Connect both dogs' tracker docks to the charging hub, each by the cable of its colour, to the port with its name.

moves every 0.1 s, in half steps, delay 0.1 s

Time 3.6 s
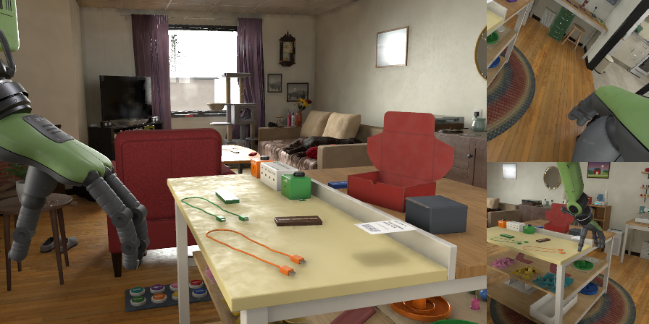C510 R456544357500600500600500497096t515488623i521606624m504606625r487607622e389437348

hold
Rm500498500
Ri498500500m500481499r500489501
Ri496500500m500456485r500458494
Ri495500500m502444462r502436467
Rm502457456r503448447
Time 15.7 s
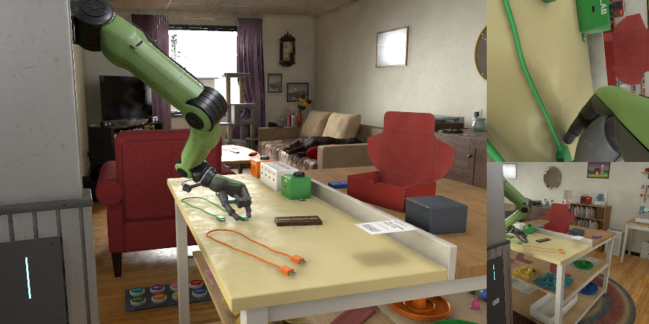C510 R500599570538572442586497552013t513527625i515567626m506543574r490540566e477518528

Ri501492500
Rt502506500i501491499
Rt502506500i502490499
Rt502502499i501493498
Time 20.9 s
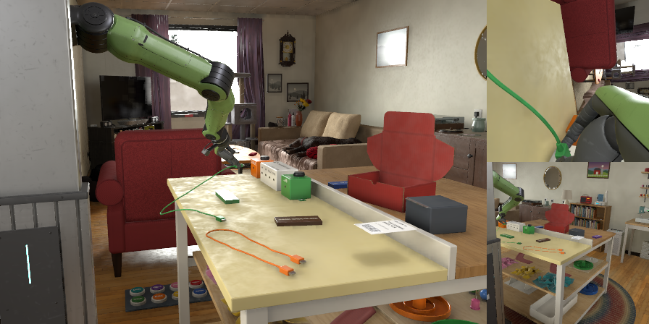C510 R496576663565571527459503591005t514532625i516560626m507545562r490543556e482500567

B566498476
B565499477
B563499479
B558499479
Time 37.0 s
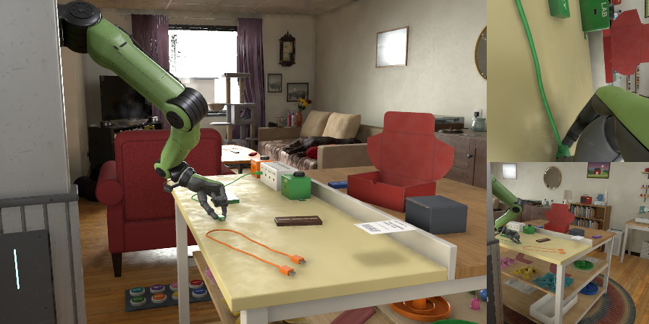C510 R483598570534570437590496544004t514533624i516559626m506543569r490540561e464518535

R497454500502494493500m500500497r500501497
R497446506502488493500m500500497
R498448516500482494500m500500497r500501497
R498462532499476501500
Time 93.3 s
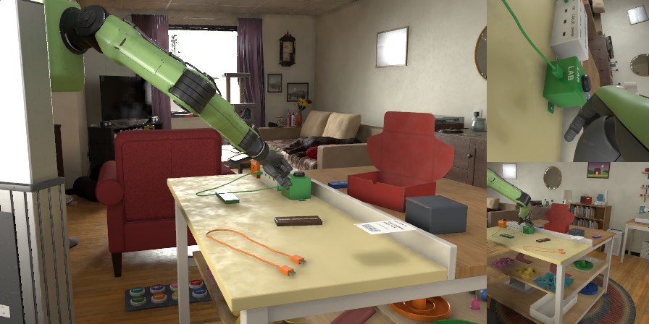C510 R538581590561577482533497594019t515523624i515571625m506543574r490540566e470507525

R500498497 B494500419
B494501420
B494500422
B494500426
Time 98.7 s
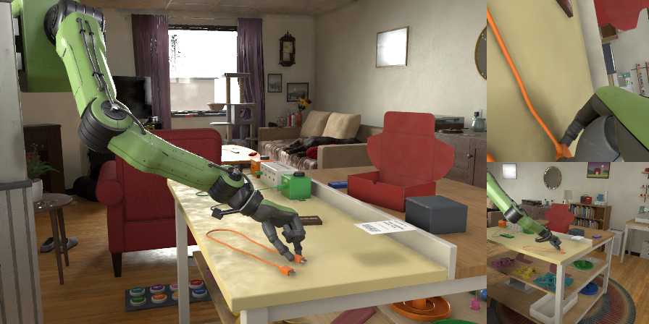C510 R528598489539578452580497560004t513533624i517559625m506544569r490540561e430523479

R500460500501500499500t505516495i502486495m500500497
R499448501501500499500t504512496i501489496m500500497r500501497
R494440497497498500500i501489496m500500497
R487434493493492501500r500501498
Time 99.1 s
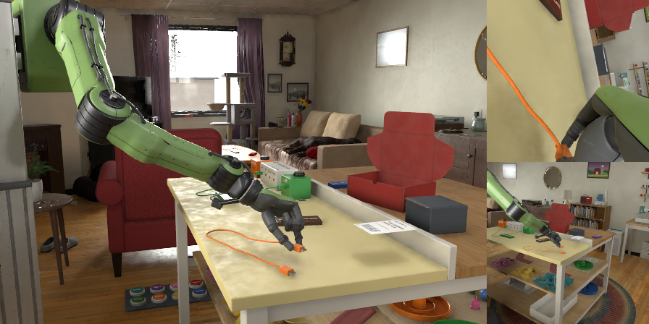C510 R528590489540578452580496560005t514532624i516559625m506544566r490541558e430517473

R485440493491490503500m500501498
R483452494491490505500t502514496i502487495r500502499
R487470496493492504500t501512497i502488496
R493488498
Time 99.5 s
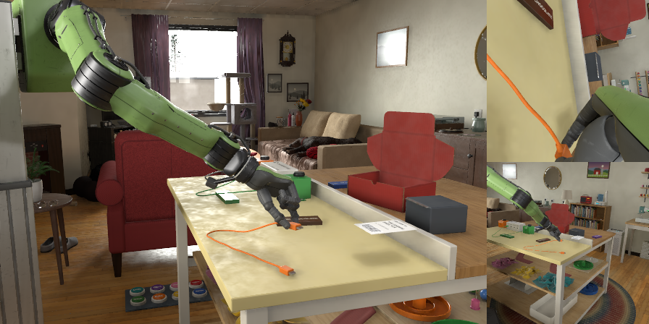C510 R525577487541576451576501565005t515532624i516560625m506545563r490543556e435499464

R497498500499500501500
hold
hold
B500500502
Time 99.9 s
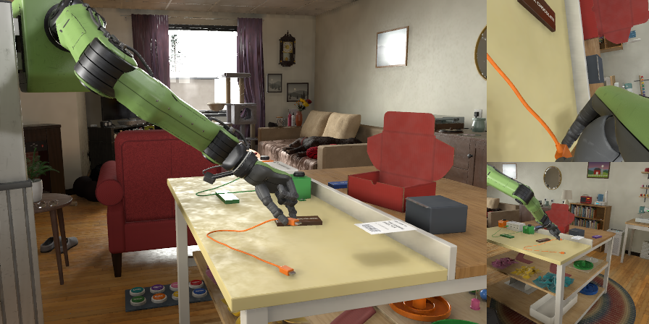C510 R524576487541576450575503566006t514532624i516559625m506545563r490544555e436495463

B500500509
B500500520
B500500531
B500500541
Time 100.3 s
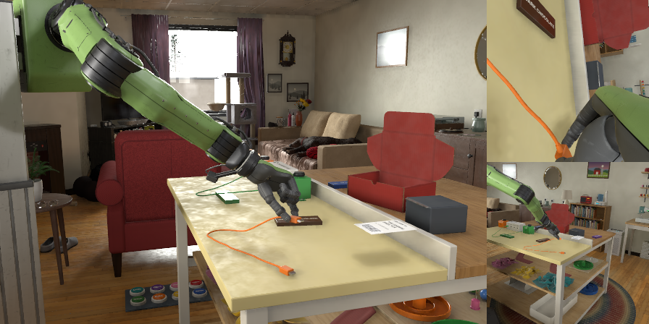C510 R527576493543576452572503569006t514532624i516559625m506545563r490544555e439495465

R500500503 B500500549
R500498503 B500500557
R500498503 B500500564
R500500503500498500500 B500500570
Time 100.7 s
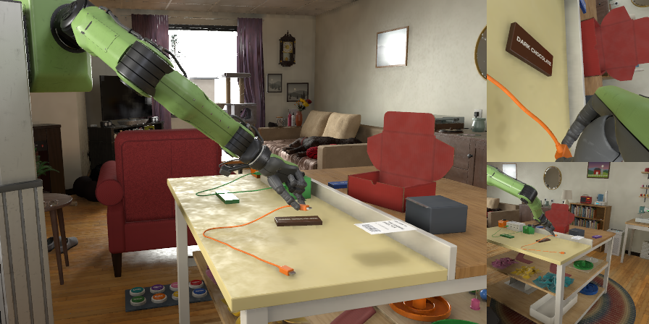C510 R535576520550576459561503579006t514532624i516559625m506545563r490544555e451495477

B500500574
B500500577
R499498501 B500500580
B500500581
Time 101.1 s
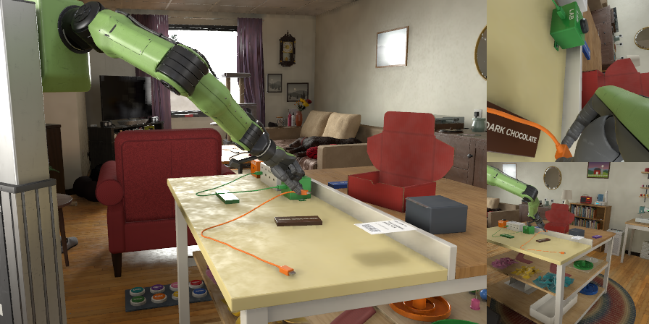C510 R540576560558576472541503591006t514532624i516559625m506545563r490544555e467495498

B500500580
B500500577
B500500574
B500500569
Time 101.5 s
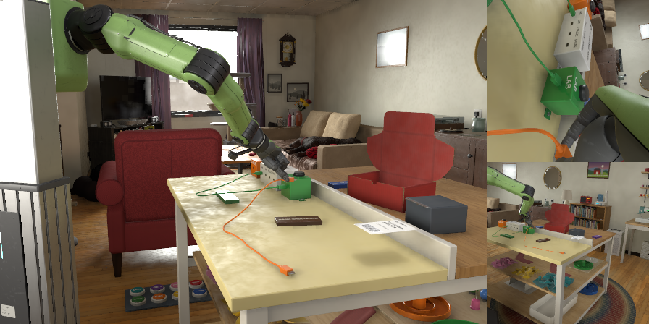C510 R535576602563576486518503598006t514532624i516559625m506545563r490544555e479495525

B500500563
R500500500 B500500556
B500500548
R501500499 B500500539
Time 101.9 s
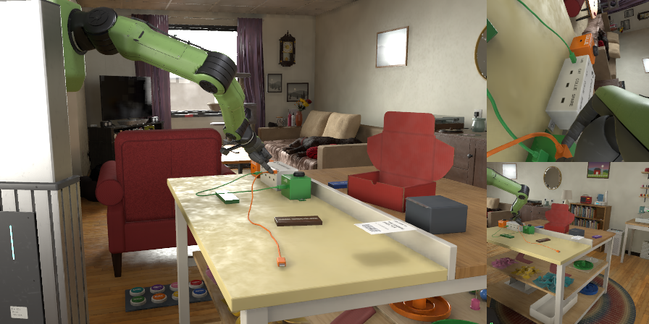C510 R524576633565576498500503600006t514532624i516559625m506545563r490544555e483495548

B500500529
B500500519
B500500509
R500500497500502500500 B505500504
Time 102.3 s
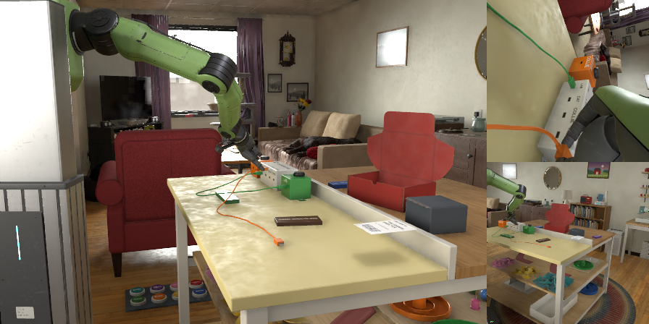C510 R518576646565576503492503600006t514532624i516559625m506545563r490544555e484495560

B517500506
R500500503 B531500513
B544501520
B553501525
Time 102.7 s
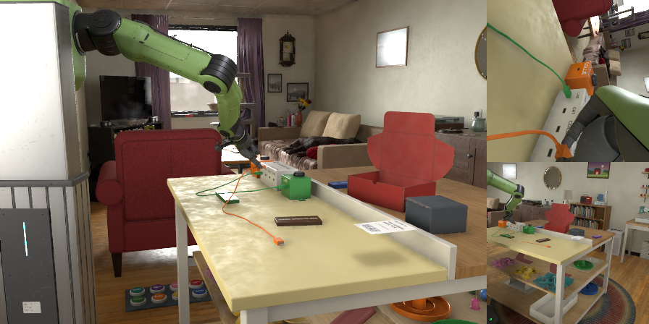C510 R516576658565576505490503599006t514532624i516559625m506545563r490544555e484495569

B559502526
B561502526
B560501525
B555501523
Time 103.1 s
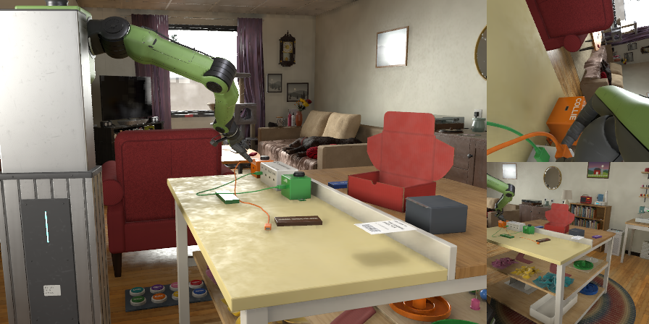C510 R508576696564576510482503598006t514532624i516559625m506545563r490544555e484495604

B546501522
B535501517
B522500509
hold
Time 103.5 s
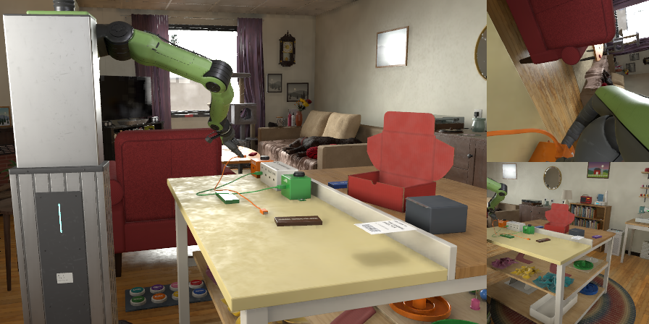C510 R500576724564576513476504597006t514532624i516559625m506545563r490544555e481495632

hold
hold
hold
hold
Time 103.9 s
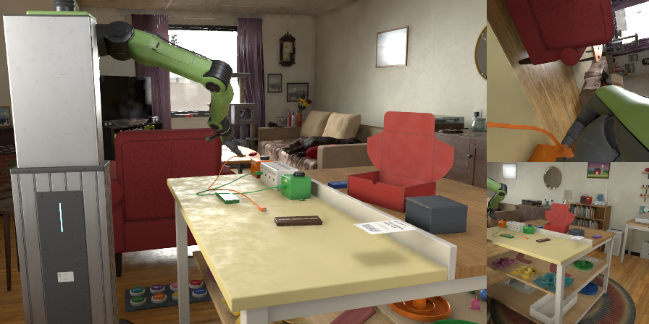C510 R500576723563576513476503597006t514532624i516559625m506545563r490544555e481495634

hold
hold
Rt501513496
hold
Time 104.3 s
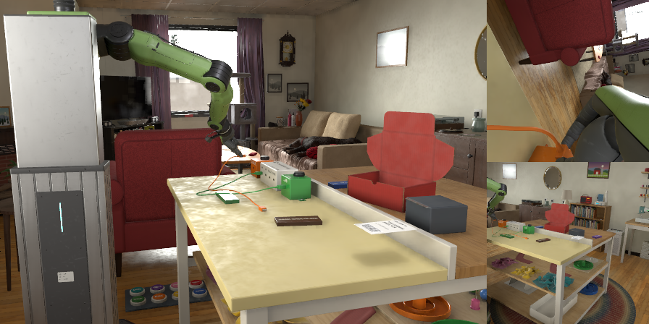C510 R500576724563576513476503597006t514532624i516559625m506545563r490544555e481495634

hold
R501514501
R504530501501500499500
R507548502503498497500
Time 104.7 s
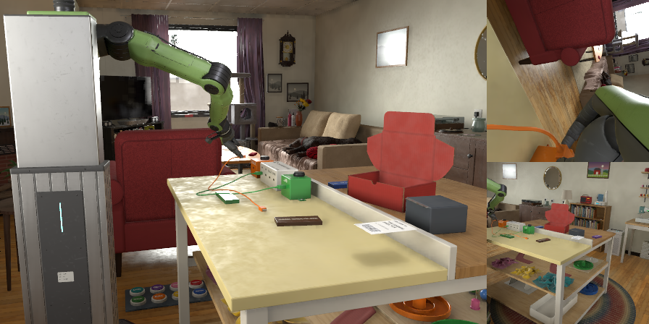C510 R500578724564576514476503597006t514532624i516560625m506545563r490544555e480497634

R510556504
R514552506504498499500
R517536509
R517518506503498497500
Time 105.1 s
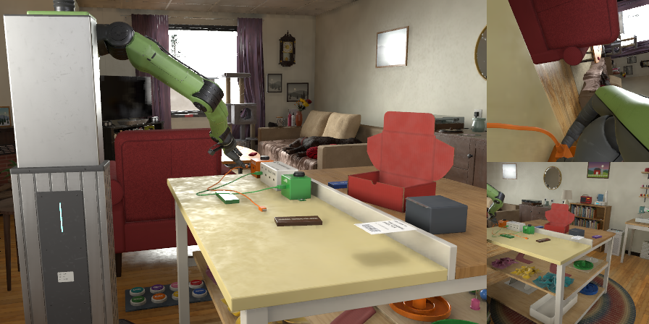C510 R503589725564575516475501597006t514532624i516560625m506545563r490544555e472512632

R515506505
hold
hold
hold
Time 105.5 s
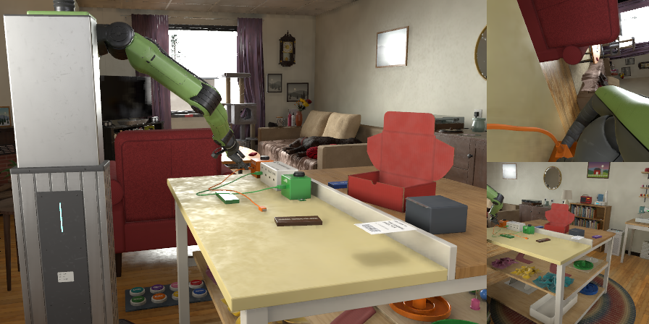C510 R506590726565574517474500597006t514532624i516560625m506545563r490544555e470515633

hold
R504498501501500501500
R510498502
R510498502
R510500502501500499500
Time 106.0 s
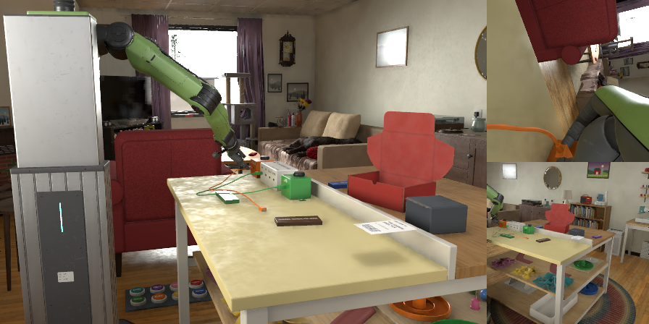C510 R507590726565574518474499597006t514532624i516560625m506545563r490544555e470514633

R510500502
R511500500t501514496i502487496
Rt501517494i503484494
Rt501519494i503481493
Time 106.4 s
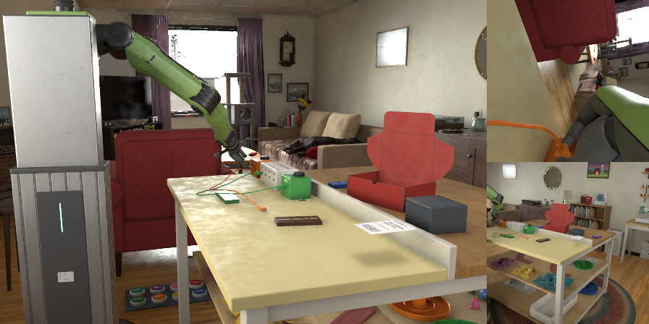C510 R508590726565574519474499596005t515532624i516560625m506545563r490544555e470515634

Rt501522492i503478491
Rt502524491i504476490
Rt502527489i505474488
hold
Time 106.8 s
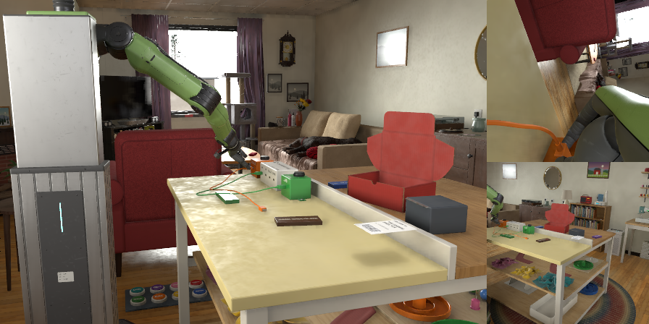C510 R508590726565574519474499596005t515532624i516559625m506545563r490544555e470515634

hold
hold
hold
hold
hold
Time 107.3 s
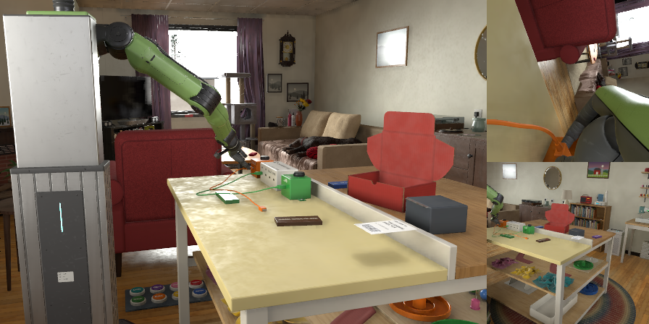C510 R508590726565574519474499596004t515533624i516559625m506545563r490544555e470515634

R508502500500500497500t502531486i505469484
R513502502499498496500t504540478i508460475
R516502502499498496500t504541477i508459474
R518502502497498494500t504542476i508458473
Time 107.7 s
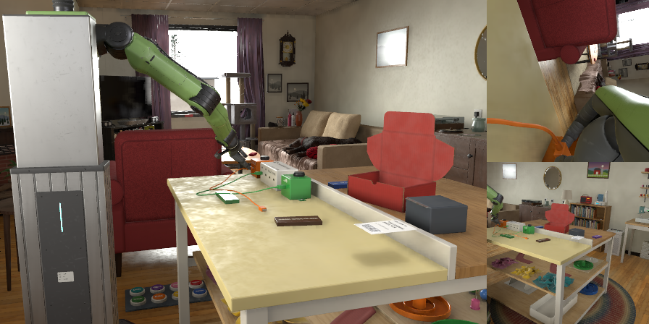C510 R509590726566573519473499596004t516533624i517559625m506545563r490544555e470515634

R521504502499496493500
R523506500t503540477i509457472
R521506499499498496500t503539477i509456472
hold
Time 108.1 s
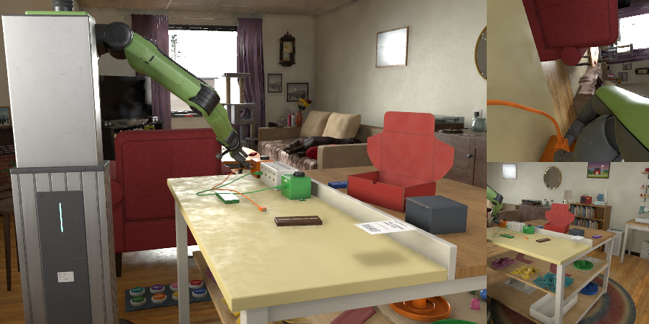C510 R510590727567571521470500595000t520539621i515564626m506545563r490544555e470515635

Rt501534481i510452471
R516504499
Rt500531483i511450470
R517504497497498494500
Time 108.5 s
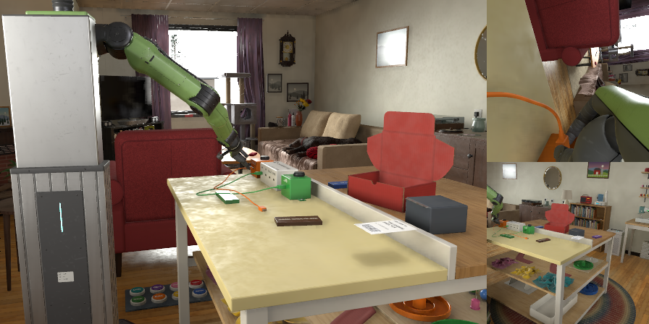C510 R510590727568571521470501595000t522542620i515567626m506545563r490544555e470515635

R521504496495496491500
R523504495495494489500
R524506496495492489500t497528484i512448469
R523506498t496526485i512446468
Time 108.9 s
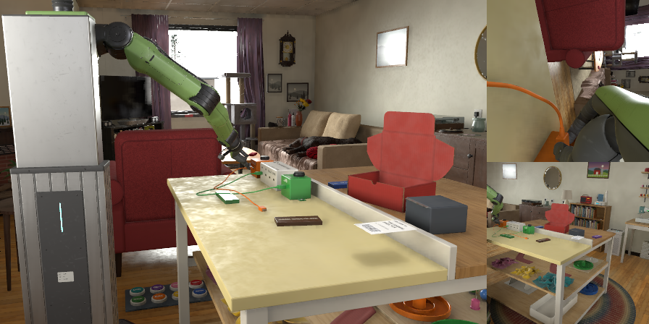C510 R511589726570567522465505594000t524545620i514569626m506545563r490544555e470515635

R520506498499500496500t497528483i511448471
R520506498497502497500
hold
hold
R514506500501504501500t496523486i510449473
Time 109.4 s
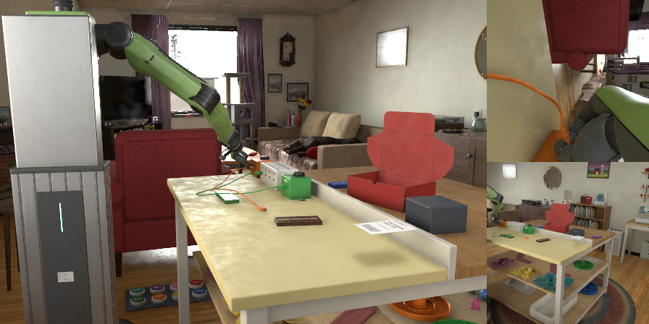C510 R511589726571566523463507593000t525547619i514570626m506545563r490544555e470515634

R508504503501506504500t495518491i509453479
R503504503503508506500t495515493i508457482
R500504503503508509500t494513494i507459484
R496504501503506509500t495513494i507462486
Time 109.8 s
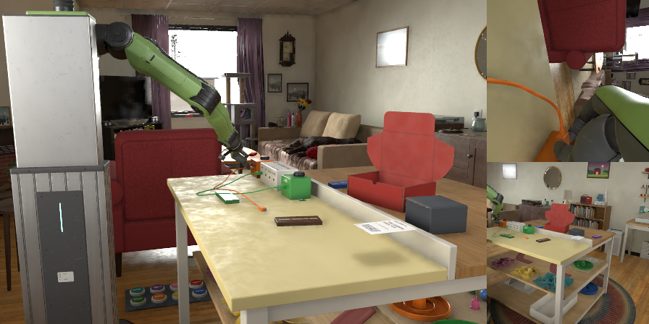C510 R511589726570568522465504594000t524546620i514569626m506545563r490544555e470515634

R493502501503506506500t496511495i504473491
R497502500501504504500t499507497i501493498
Rt502504498i500504500
Rt502502499i500505500
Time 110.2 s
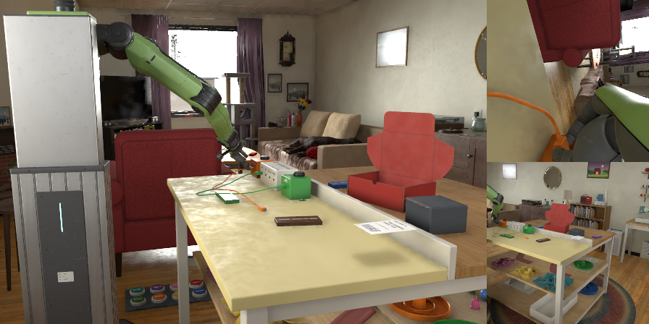C510 R510590726567571521469501595001t522540622i515565627m506545563r490544555e470515634

Rt501500499i500505500
Rt501498499i500505499
Rt496485502i500506499m500499505r500498504
Rt493480503i500502499m500499506r500499505
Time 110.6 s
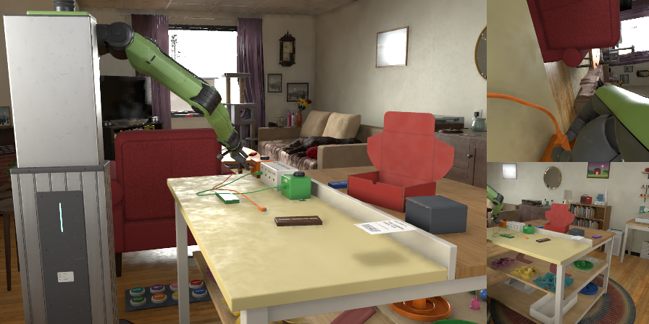C510 R510590726567571521469501595004t523539621i514572627m506545563r490544555e470515634

Rt492483503i500499500m500500507r500499505
Rt495493502m500500506r500499506
R497500500m500500505
R489500497501502504500t499501500r500499504
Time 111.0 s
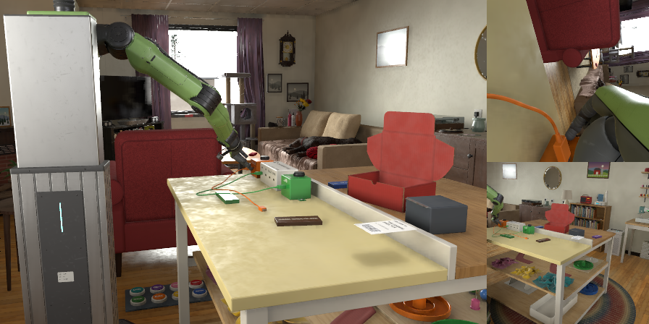C510 R510590726567571521469501595023t516521624i515574626m506544570r490542561e470515634

R482502493501504510500m500500502r500499502
R479502493501504510500r500499502
R480502494501504510500
R487502496
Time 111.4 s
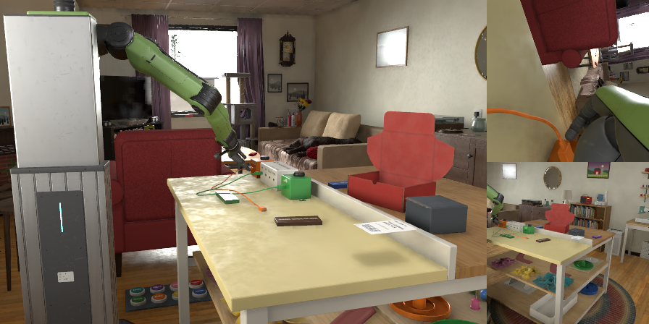C510 R506591725564574520471499596022t515522624i515573626m506543573r490540566e471514633

hold
hold
hold
R498498507501500499500
R497498511t500504500i501493499
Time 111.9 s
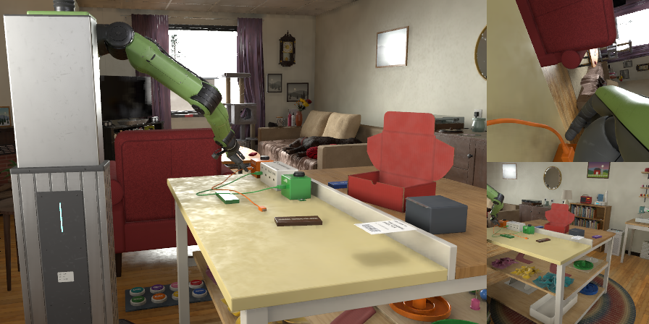C510 R505591725562576520472498596022t515522624i515573626m506543574r490540566e471514632

R497498508i501492499
R499500504t500504500
Rt500504500i500495500
Rt500504500
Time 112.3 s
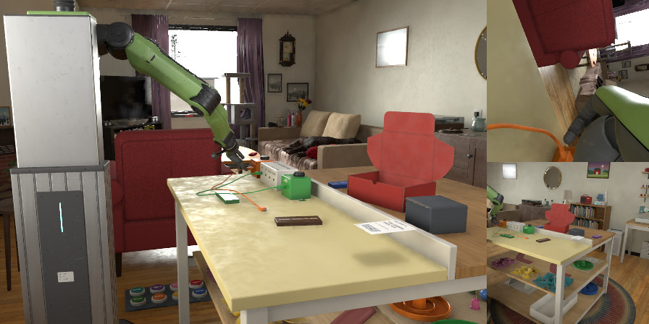C510 R504591727562575521472497596015t515525624i516566625m506544574r490540566e470515633

Rt500504500i500496500
Rt500504500i500495500
Rt499504500
Rt499504500i500495500
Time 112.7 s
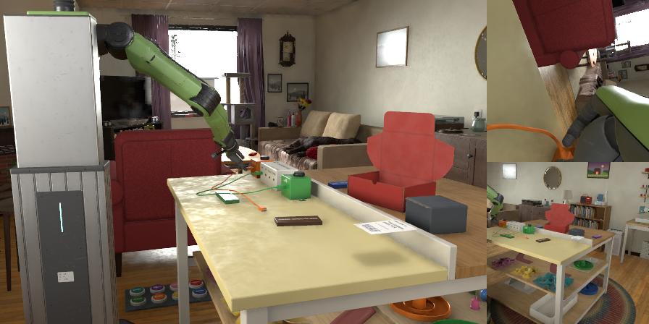C510 R504591727562575521472497596008t516530624i516562625m506544574r490540566e470515633

Rt500504500i501495500
Rt500505500i500495500
Rt500503500i501495500
Rt500504498i501495498
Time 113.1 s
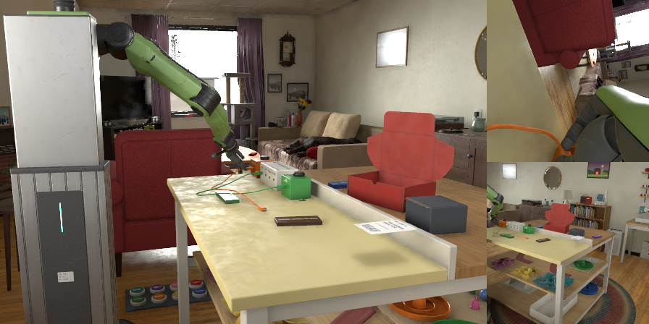C510 R504591727562575521472497596002t515534625i516557626m506544574r490540566e470515633

Rt501515495i503485494m500500498r500500498
Rt502524491i504478490m500500497r500500497
Rt501517494i503484493m500500497
Rt501519493i503483492m500500497r500500497
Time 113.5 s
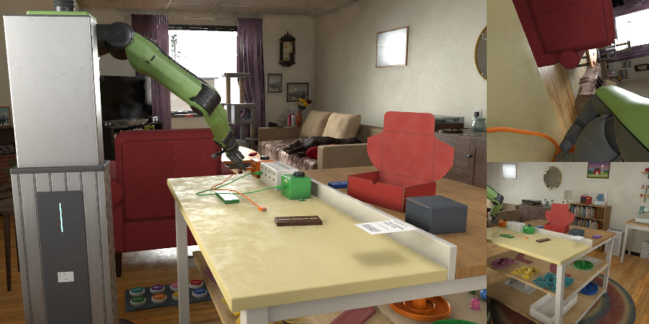C510 R504591726562575520472497596000t516537624i517553625m506544572r490540565e470515633

Rt501521492i502480491m500500497r500500497
Rt501524490i501478489m500500497
Rt502527488i505477488m500500497r500500497
Rm500500497
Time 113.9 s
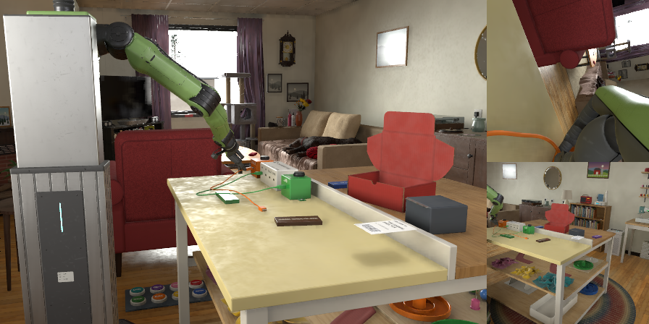C510 R504591726562575520472497596000t517537624i517551624m506544568r490540561e470515633

Rt501522491i504482491m500500497r500501497
Rt501519493i503485493
Rt500514495i502491496m500500501r500500501
Rt499504498i500502499m500498504r500499505
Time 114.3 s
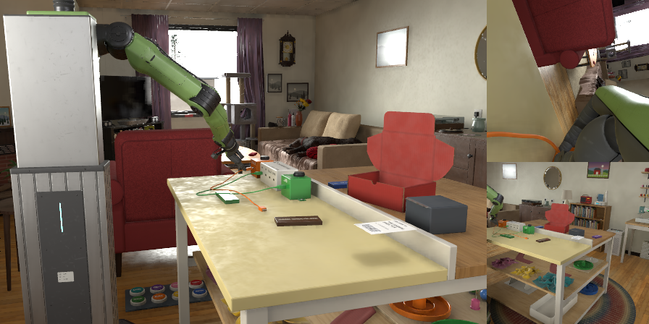C510 R504591726562575520472497596000t517537624i517550624m507544565r490541558e470515633

Rt498497500i498509501m500500507r500499506
Rt498496500i498510501m500501505r500500506
Rt497494501i498509502m500501504
Ri499504501
